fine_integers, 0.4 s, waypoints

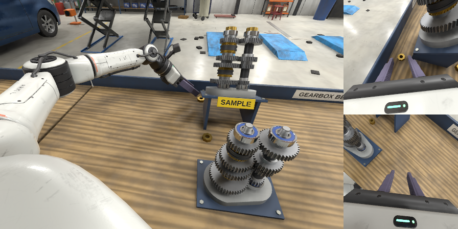R 593 -173 145, 19 41 -89, 91 -41 0, 46. L 681 392 68, 62 -39 -68, -53 -85 0, 51. Base. Head 40 40. Camera 135 55 459, 58 49 -64, 65 -76 0
59300,-17291,14517,-23793,-15339,-5721,4550,68072,39178,6842,25933,-7408,11215,5092,0,0,0,7011,7010

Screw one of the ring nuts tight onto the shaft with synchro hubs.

59307,-17293,14498,-23791,-15335,-5717,4550,71865,36805,2013,25937,-7412,11218,5092,3,-1,-4,7007,7011
